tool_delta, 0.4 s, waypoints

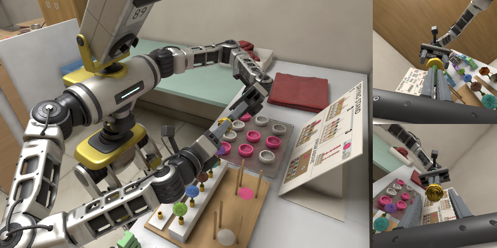R 69 393 492, 59 0 81, 46 -82 -34, 54. L 112 394 552, -59 0 -81, -46 83 33, 5. Base. Camera 1489, -2 60 80, 100 4 0

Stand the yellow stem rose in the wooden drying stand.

R501500508500500500500 L500500507500500500501 B500500500
